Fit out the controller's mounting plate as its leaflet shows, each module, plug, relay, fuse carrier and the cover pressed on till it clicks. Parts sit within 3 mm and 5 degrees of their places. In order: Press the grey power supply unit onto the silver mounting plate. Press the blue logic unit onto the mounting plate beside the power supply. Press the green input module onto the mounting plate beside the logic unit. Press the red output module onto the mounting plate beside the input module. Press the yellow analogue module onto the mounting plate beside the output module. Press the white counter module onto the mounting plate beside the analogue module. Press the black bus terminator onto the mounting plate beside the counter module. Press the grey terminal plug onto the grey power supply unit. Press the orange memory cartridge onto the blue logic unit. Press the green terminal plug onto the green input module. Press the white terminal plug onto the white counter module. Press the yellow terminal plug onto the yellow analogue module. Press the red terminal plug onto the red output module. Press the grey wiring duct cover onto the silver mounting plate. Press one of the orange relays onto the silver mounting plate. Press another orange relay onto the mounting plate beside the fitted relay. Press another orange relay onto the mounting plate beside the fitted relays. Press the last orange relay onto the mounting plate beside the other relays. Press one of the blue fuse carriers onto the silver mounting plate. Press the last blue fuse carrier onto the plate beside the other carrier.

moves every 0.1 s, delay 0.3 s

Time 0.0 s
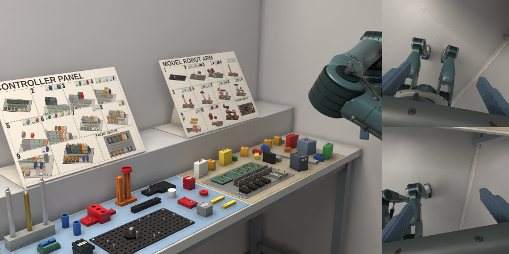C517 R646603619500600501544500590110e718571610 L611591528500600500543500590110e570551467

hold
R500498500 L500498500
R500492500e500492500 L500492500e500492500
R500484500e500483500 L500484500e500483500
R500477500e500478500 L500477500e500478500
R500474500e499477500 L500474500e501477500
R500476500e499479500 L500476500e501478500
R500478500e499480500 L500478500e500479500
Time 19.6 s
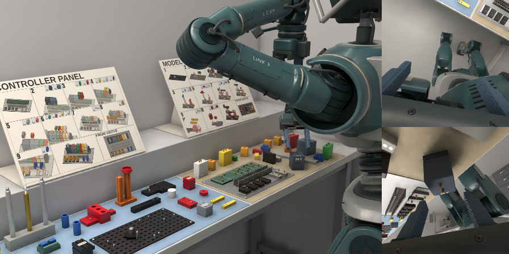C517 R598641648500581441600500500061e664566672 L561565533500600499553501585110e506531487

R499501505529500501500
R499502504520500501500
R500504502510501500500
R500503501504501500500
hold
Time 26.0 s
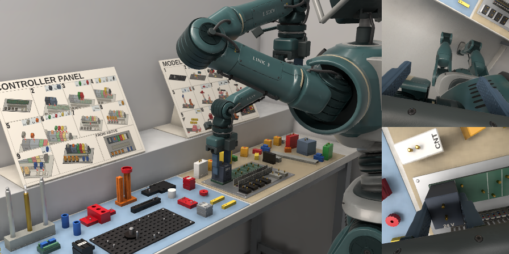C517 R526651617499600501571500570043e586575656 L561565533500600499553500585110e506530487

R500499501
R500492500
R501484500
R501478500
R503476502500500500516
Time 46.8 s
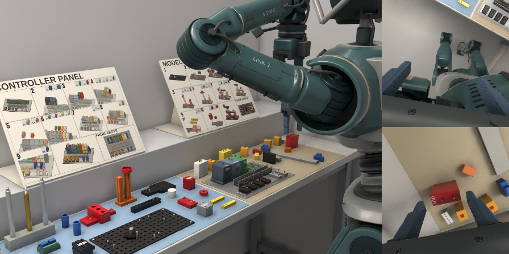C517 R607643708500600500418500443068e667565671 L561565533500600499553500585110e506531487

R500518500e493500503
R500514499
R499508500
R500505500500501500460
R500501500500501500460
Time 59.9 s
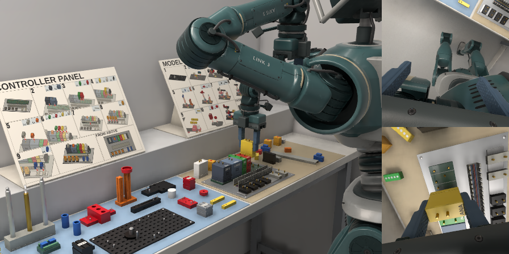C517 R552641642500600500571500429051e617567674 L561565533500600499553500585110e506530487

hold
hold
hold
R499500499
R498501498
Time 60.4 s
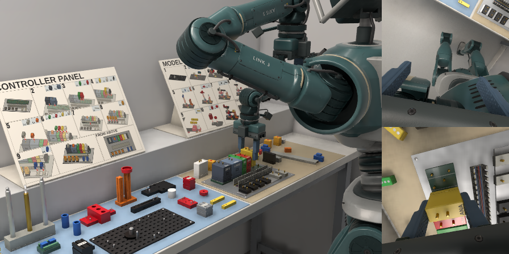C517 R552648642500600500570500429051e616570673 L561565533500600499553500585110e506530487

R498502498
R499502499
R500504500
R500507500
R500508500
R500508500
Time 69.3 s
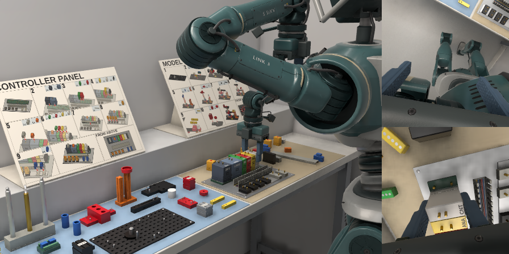C517 R556651646500600500570500429051e620570674 L561565533500600499553500585110e506530487

R500510500
R500504500
R500498500
R500497500
hold
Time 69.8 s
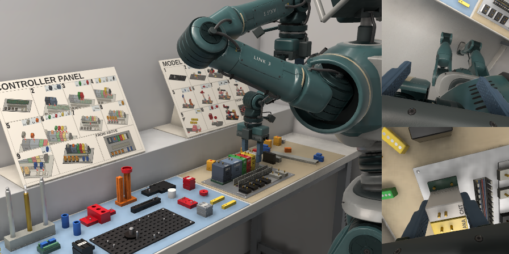C517 R556651646500600500570500429051e620570674 L562565533500600500553500585110e506530487

hold
hold
R500497500500500500510
R500497500500500500509
hold
hold
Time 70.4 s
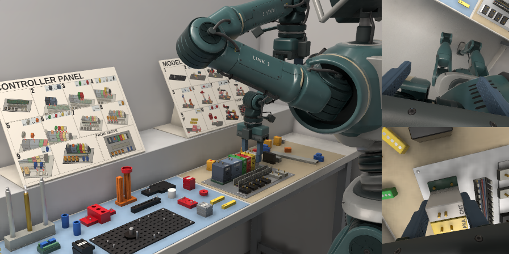C517 R556651646500600500570500429054e620570674 L561565533500600499553500585110e506530487

R500499500
R500492500
R500484500
R500479500
R501479500500500500508
R504487503
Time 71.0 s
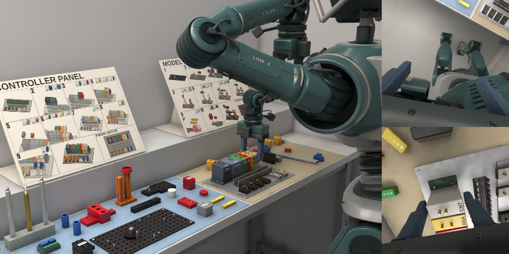C517 R556648646500600500570500429060e621568675 L561565533500600499553500585110e506530487

R509496508
R521500519500502500500e525494504
R532502529500503500500
R537507533499503500500
R536513532499502500500
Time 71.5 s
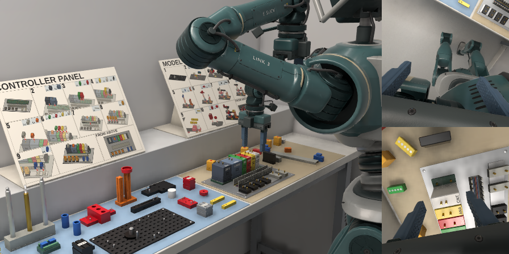C517 R559641649500600500570500429068e628565676 L561565533500600499553500585110e506531487

R526515523500502499500
R513512512
R504507505
R501502501
hold
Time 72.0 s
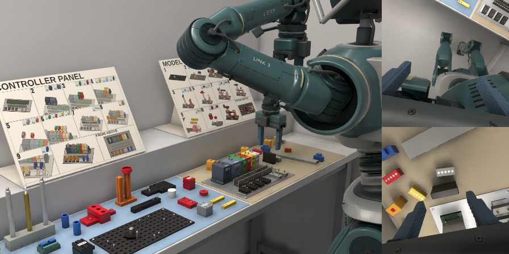C517 R575645664500600499567500426068e644566676 L561565533500600499553500585110e506531487

hold
R500504500
R500508500501499501500
R500513500
R500515500500499500500
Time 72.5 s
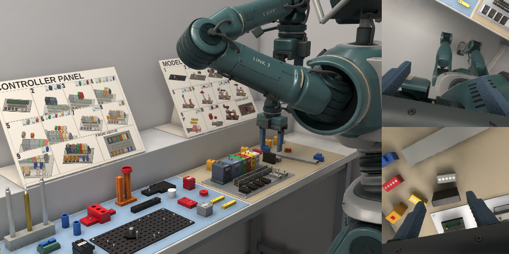C517 R576647665500600500567500426068e645566676 L561565533500600499553500585110e506531487

R500515500
R500512500
R500507500
R500503500
hold
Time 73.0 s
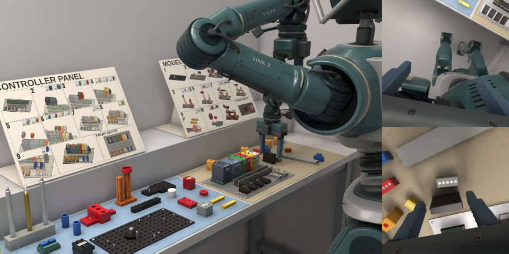C517 R576654665500600501568500427068e644568676 L561565533500600499553500585110e506531487

hold
R500500500500500500460
R500500500500500500460
R500500500500500500460
R500500500500500500460
R500500500500500500460
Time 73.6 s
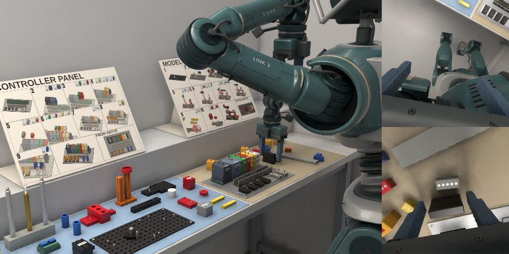C517 R576656665500600501568500427067e643569676 L561565533500600499553500585110e506531487

R500500500500500500490
R500499500500500500490
R500493500500500500490
R498485499
R491472493e496489501
R483463485500499500500
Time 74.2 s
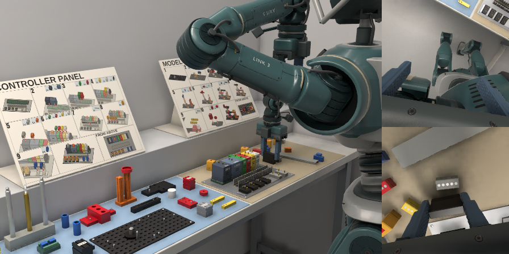C517 R576656665500600501568500427051e643569676 L561565533500600499553500585110e506531487

R475466478500498500500
R470475473500498499500
R474487478500498499500
R483497485
R492507493
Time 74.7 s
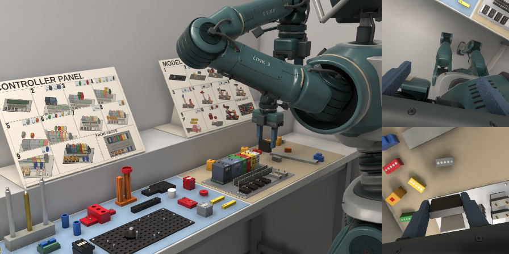C517 R568640657500600500569500428051e634564677 L561565533500600499553501585110e506530487

R497515498
R500523500
R500526500
R500520500
R500511500
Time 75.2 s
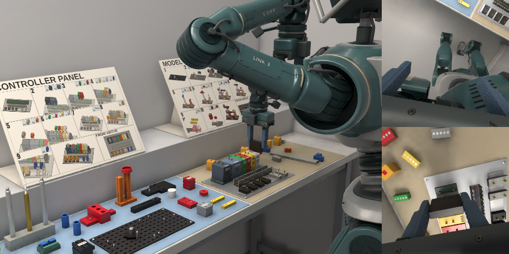C517 R561641651500600500570500429051e628565676 L561565533500600499553500585110e506530487

R500505500
hold
hold
hold
R500500499
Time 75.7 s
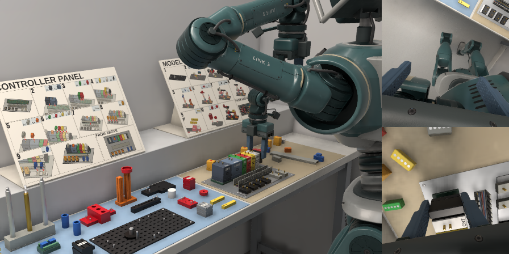C517 R561650652500600500570500429051e627569676 L561565533500600499553500585110e506530487

R499501498
R499502498499499501500
R499503500e499498500
R499504500500500500500
R499506500
R501508500
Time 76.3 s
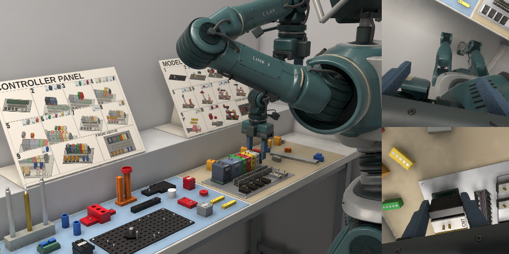C517 R561650651500600500571500429051e626569676 L561565533500600499553500585110e506530487

R500508500
R500508500
R500511500
hold
hold
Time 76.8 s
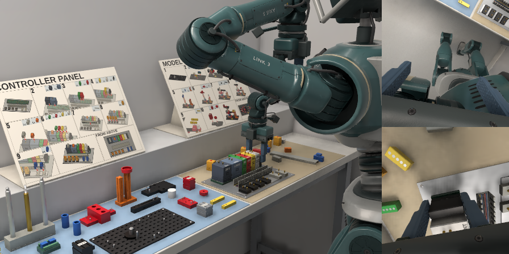C517 R561653651500600500571500429051e625570675 L561565533500600500553500585110e506530487

R500504500
R500498500
R500496500
hold
hold
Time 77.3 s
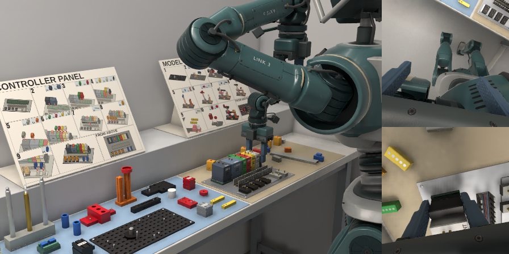C517 R561653651500600500571500429051e625570675 L561565533500600499553500585110e506531487

hold
R500496500500500500510
R500496500500500500509
hold
hold
R501500500
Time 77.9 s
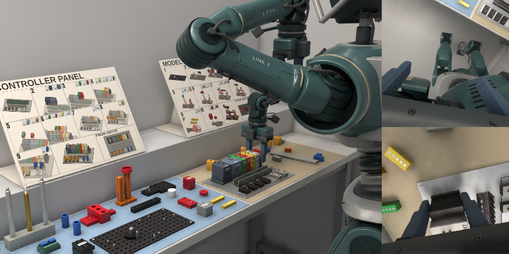C517 R560653651499600500571501429056e625570675 L561565533500600499553500585110e506530487

R501493500
R500483500
R500473500
R501469500500500500492
R504479503
